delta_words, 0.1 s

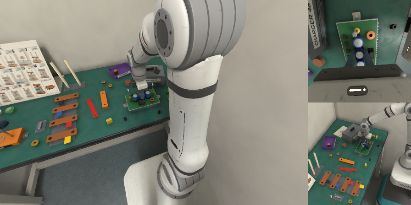R -70 500 475, 0 100 1, 33 1 -94, 26. Camera 555, 0 77 64, 100 0 0

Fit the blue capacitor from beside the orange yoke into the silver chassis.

R down 2 ccw 1 open 10
